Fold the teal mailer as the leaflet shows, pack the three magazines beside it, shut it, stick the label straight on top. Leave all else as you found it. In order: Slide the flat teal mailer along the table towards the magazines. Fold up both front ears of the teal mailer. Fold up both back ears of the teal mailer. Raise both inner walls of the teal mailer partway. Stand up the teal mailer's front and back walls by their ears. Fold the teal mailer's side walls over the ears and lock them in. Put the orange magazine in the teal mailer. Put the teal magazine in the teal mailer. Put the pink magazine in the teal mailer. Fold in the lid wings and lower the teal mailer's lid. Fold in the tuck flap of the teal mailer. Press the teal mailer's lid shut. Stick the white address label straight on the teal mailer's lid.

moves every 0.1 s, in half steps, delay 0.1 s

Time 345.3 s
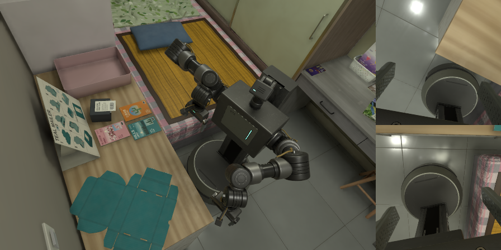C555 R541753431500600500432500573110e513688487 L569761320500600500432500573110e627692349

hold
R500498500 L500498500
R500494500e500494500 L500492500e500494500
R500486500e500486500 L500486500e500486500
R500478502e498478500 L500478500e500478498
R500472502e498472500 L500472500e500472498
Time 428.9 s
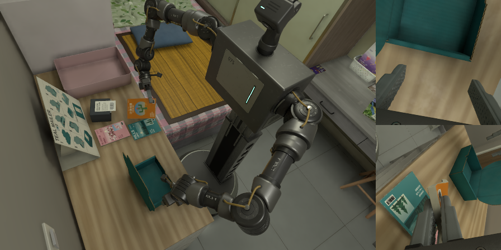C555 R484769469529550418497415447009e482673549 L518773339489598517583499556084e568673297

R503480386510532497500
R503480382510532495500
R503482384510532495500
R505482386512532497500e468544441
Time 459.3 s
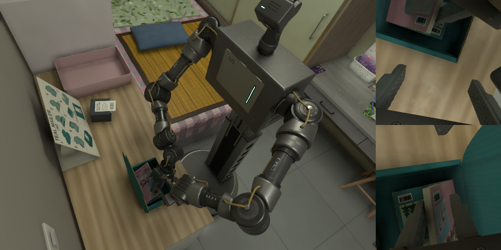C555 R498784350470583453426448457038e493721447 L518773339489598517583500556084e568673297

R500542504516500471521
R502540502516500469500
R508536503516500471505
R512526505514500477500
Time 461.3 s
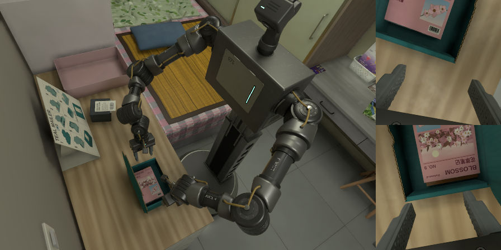C555 R480774391509598481414498450065e469703464 L518773339489598517583499556084e568673297

hold
hold
hold
hold
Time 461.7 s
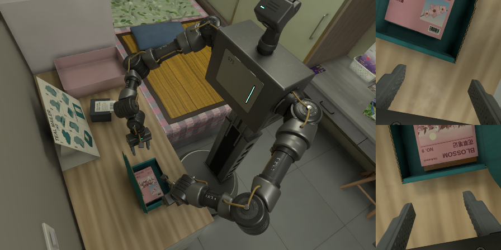C555 R478773396510598482414500450065e466699467 L518773339489598517583499556084e568673297

hold
R500500502
R500500502
hold
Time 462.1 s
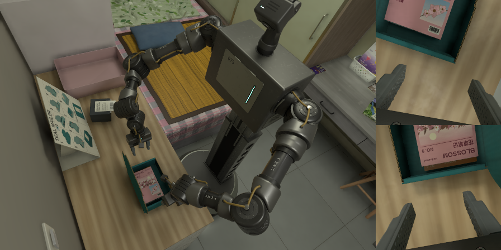C555 R477773396510598482414500450065e466699467 L517773339489598517583499556084e568673297

hold
hold
hold
R484482503483502491476e485484545 L488492477513500509460
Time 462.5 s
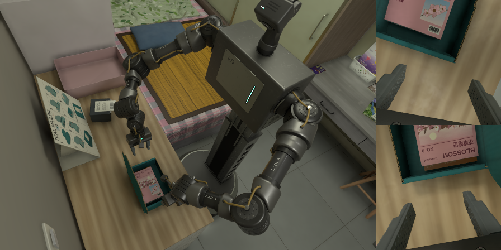C555 R477774396510598482414500450065e466699467 L518773339489598517583499556084e568673297

R468462504467502481500e479478587 L478484452529498520460
R458450505458502477500e486484603 L471480436536498527460
R460450503456502477500 L471478438538498527460
R458452501456502477500 L467478439538498527471
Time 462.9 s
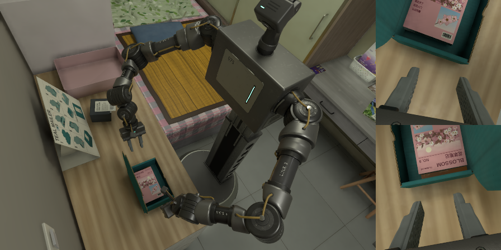C555 R471766397522590462413500451041e463696480 L513771329476591535582500557044e579674292

R456454495456502479500 L462480443536498525500
R453458486456502477500 L454482448536498527500
R454462478458502477500 L445482454538498527500
R459470465457502479500 L443484462538498527500
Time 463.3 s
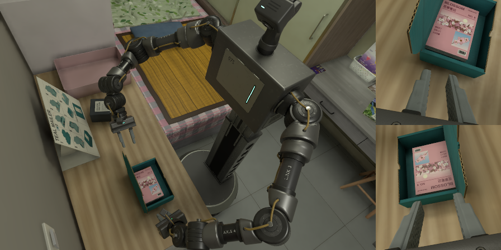C555 R462757395534570437412500452041e464697493 L505766318460573556582500558022e586678290

R470482450461502481500 L438482467536498525500
R495510431477502486500 L428482470527498518500
R518532417 L419482478517498511500e408530569
R532546418498500500500 L433492513
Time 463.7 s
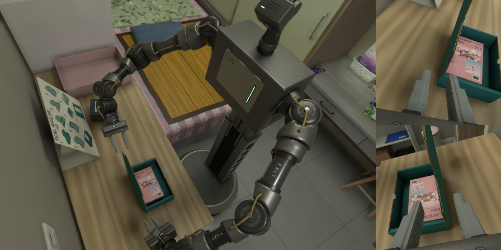C555 R459756383541550424412500453041e465700487 L492763311450552569581500558022e576687298

R533542434500500502460 L456504545502500502500
R525524464 L479506541
R515508489 L495502518
R504500500500502500500 L500498502
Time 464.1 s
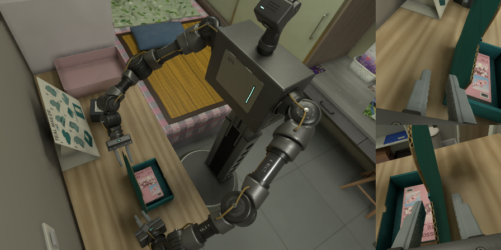C555 R464763372541550424412500453029e469705474 L483763317449550570581500558022e567690306

R500500502 L502500502498502500500
L515500513498516500500
L532500525500528500508
L534500531500522500500
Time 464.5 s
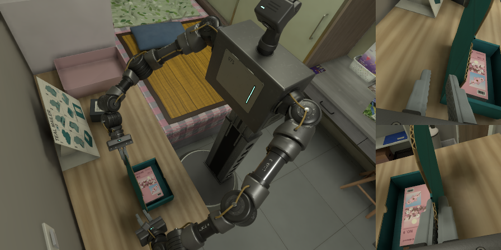C555 R464763372541550423412500453003e469705475 L486763319454550573585501553022e566689306

L526500530500508498518
L513500535
L503500540
L495500542
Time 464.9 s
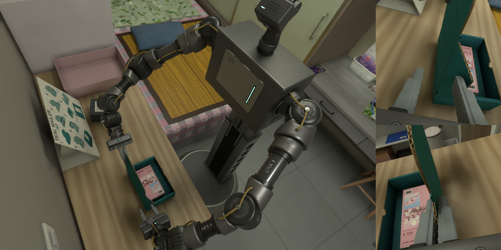C555 R465763373542550424412500452003e469705474 L490763324459551576588500547040e568687303

L489500541
L489500539
L487500537502500500494
L485500533
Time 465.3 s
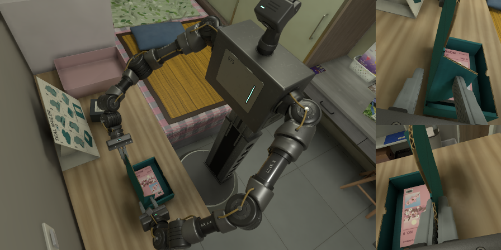C555 R464763373541550424412500453003e469705475 L489763332460551576588500547040e569688302

L482500531500500500485
L480500523
L481498517500500500477
L485500507
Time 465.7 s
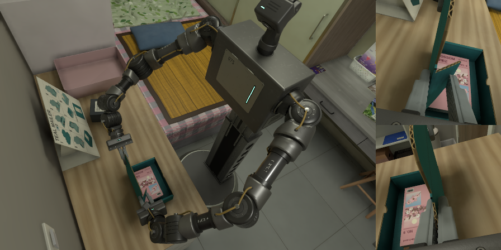C555 R464763373540550423412500453003e469705475 L485763337460551576589500547017e567688304

L490500503
hold
hold
hold
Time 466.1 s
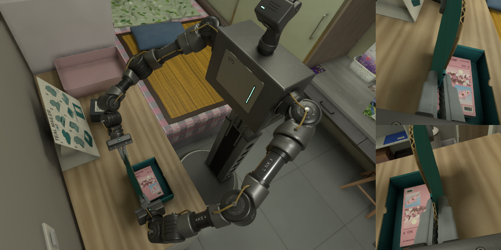C555 R464763373541550424412500453003e469705475 L484763337460551577589500546005e565688306

hold
hold
R502502496500500500519
hold
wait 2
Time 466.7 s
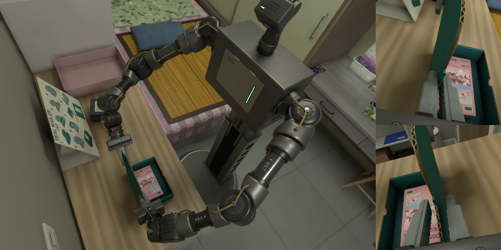C555 R464763372541550424412500453022e469705474 L484763337460551577589500546005e565688306

R491488515
R477470542
R463456565
R458452573
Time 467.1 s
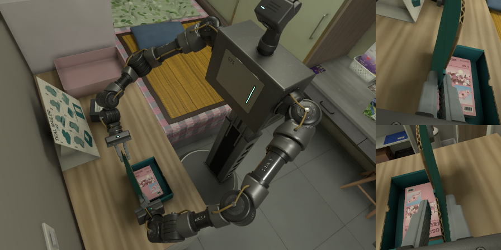C555 R461759378540550424412500453022e468704478 L484763337460551577589500546005e565688306

R450466554
R438494519
R451526488
R484552471
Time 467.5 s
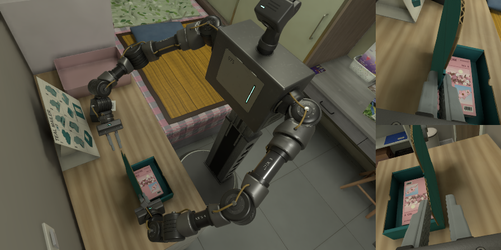C555 R450755386541550423412500453022e464698484 L484763337460551576589500546005e565689306

R516554479
R532530498
R537508511500500502508
R537500509
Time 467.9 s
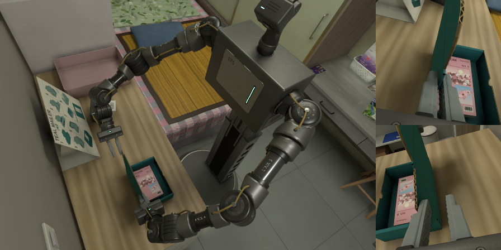C555 R453763383541550424412500453021e465700476 L484763337460550577589500546005e565688306

R536500497500500500517
R535502483
R534502473
R532500468
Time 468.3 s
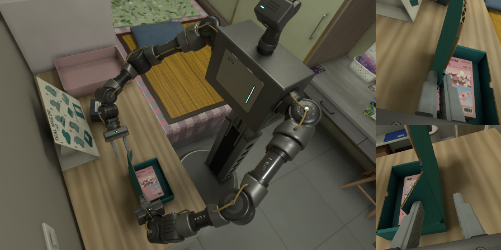C555 R459763383540550424412500453040e467704482 L484763337461551577589500545005e565688306

R529500468
R522500470
R519500467500500500482
R512500469
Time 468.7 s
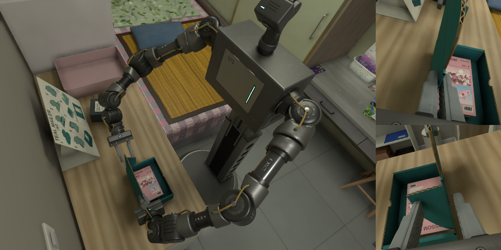C555 R465763377541550424412500453041e469706480 L484763337460551576589500546005e565688306

R514500477496500506500 L506502506497500508500
R525502492489500517500 L515502513492500519500
R530504506486500529497 L525504518488498529500
R531506512483500533500 L531506520485498533500
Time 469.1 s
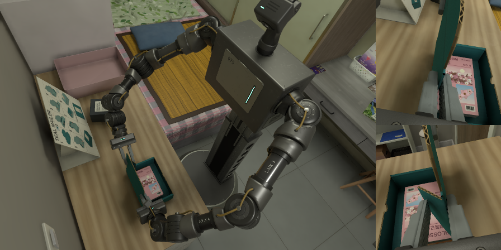C555 R468764375537550422412491453021e471708480 L486763338456550575589509546005e569689303

R531508512481500533500e524524558 L529508518483498533500
R529510512482500531500 L527510516484500531500
R527512512484500531500 L525512516486500531500e549518486
R527514512483502533500 L527514516485498533500e547516488
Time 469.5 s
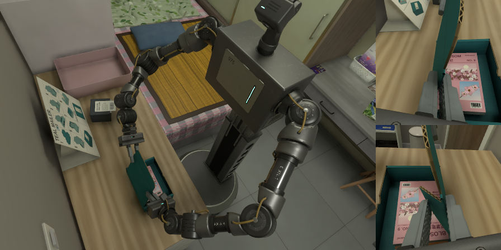C555 R474765378526547416417466456021e475713491 L492765341445548569584534543005e582691297

R527518512483502533500 L527518516485498533500e545522493
R527518512484500531500 L525518514486500531500e542528499
R525520512484500531500 L525520512486500531500e540530503
R521522510484500531500 L523522512486498531500
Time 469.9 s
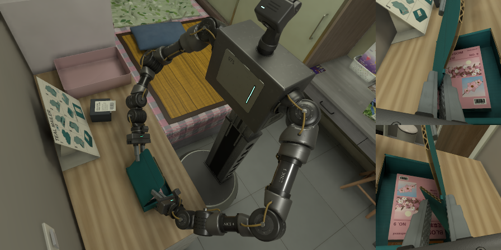C555 R479769380516542410427444461021e481718500 L497768344435542564573557538005e591695295

R521524510483500533500 L521524512485498533500
R519526509483500533500 L521526512485500533500
R519526508484500531500 L519528509485500533500
R515528507484500531500 L517528509486498531500
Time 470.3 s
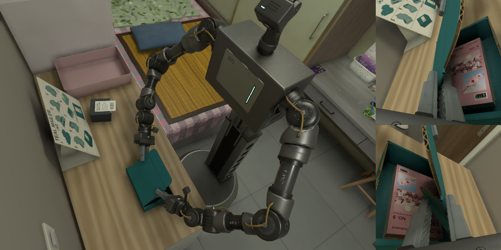C555 R483774383507533406442425469021e489723504 L501772346426533559558576530005e597702297

R512522505486500525500 L514524507488498523500
R506512502
L502504500500500504500
R500500498
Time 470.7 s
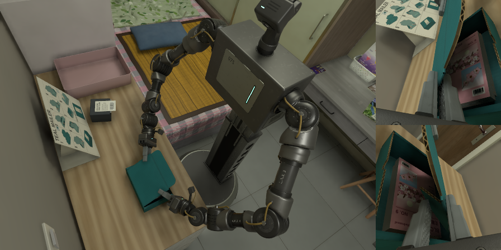C555 R485777384503527404453415475021e494727505 L503776347422527557547585524005e600708301

hold
R498498504
R489488535
R483474569
R491448567504504494500
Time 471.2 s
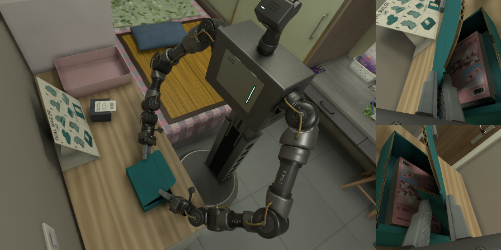C555 R484776388503527404453415475020e494726507 L503776347422527557547585524005e600708301

R509428539509508487480
R528426498518512477500
R540440469526516472500
R548460446531520468500
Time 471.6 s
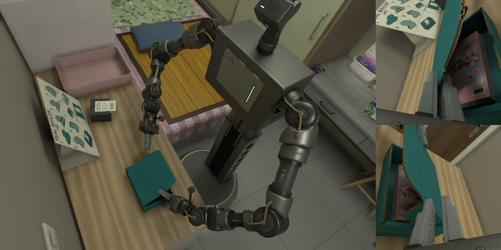C555 R487763394500536407442424471003e491719519 L503776348422527557547585524005e600708301

R553480436531520466500
R555492432531520466500
R555498432531520466500e476516390
R553508434529520468500
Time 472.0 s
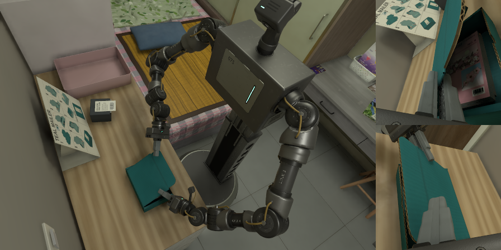C555 R498758381498555417422447466000e488723506 L503776348422527557547585524005e600708301

R546520445526518470500
R538530471517512481500
R530534496
R521540512502500498500
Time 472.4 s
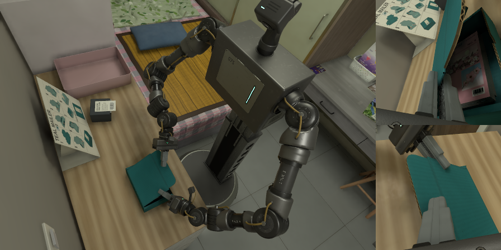C555 R507763372500568426412465469000e487725486 L504776347422527557547585524005e600708301

R515542511
R510546507
R502546504
R494542500
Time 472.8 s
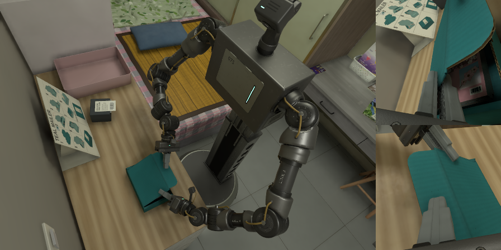C555 R509770373500567426412466468000e492729488 L504777348422528557547585523005e600709301

R484540497
R478536494
R476536494 L500494502504500502500
R484538497 L504502504501500510500
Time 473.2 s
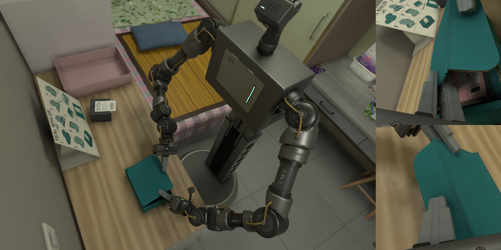C555 R507775372501567426412465468000e493730488 L503777347422528556547586522005e600708301

R494544502 L510512507496500520500
R500544500 L515522509490502523500
R502540502 L513522509490502525500
R502532502 L509520509492502521500
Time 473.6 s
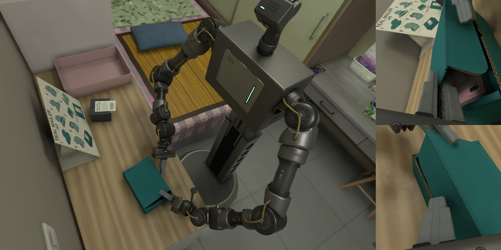C555 R506783372501568426412466468000e495731487 L505780348419521554535592517005e602713305

R502524504 L507518509493502517500
hold
hold
hold
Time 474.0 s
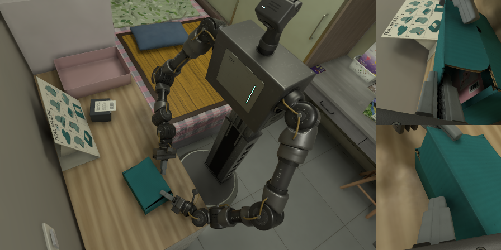C555 R507786372501568426412466468000e497732487 L505781348417515554526596514005e602718309

hold
R502484496500486500500 L502500502505502490500
R509466489500474500500e459474483 L500492500511502483500
R520460471500480500500e468480468 L498490500509502485500
R533472458
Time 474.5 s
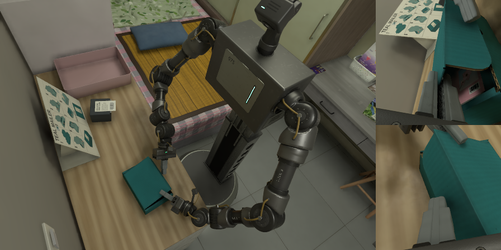C555 R508783372507568427415466461000e493730486 L505780348418517554531593517005e602716307

R538488453
R530498454
R513510465
R494518477
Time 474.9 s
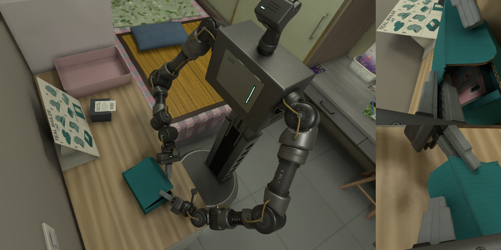C555 R515780364509568428416466457000e494730477 L505779347418519555534592519005e602715306

R481518485
R479514486
R483508489
R487506491
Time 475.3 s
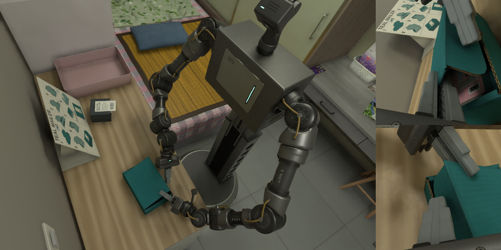C555 R513783360510568427416466457000e495730474 L505780347418519555534592518005e602715306

hold
hold
hold
R496506500 L505504508500502506500
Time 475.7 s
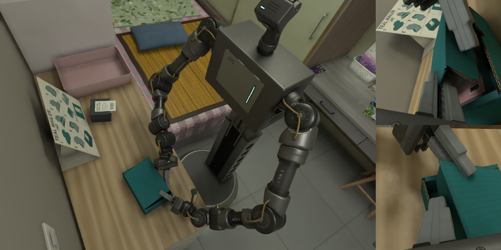C555 R511783359510568427416466457000e494730473 L505780347418519554534592518005e602715306

R500512500 L507510509495502510500
R502514502 L507514509493502512500
R504508506 L507514509493502512500
R506482523502496494500
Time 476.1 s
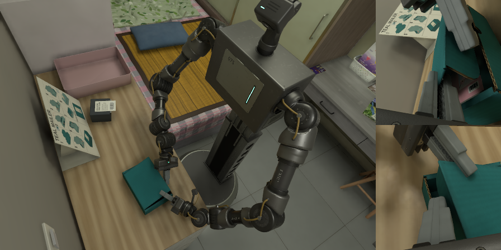C555 R512785359510568428416467457000e495731473 L505781348417516554528595515005e602717308

R505452540507494486500 L506508506
R481434543511492483500
R459438535513492483500
R432460519513492483500
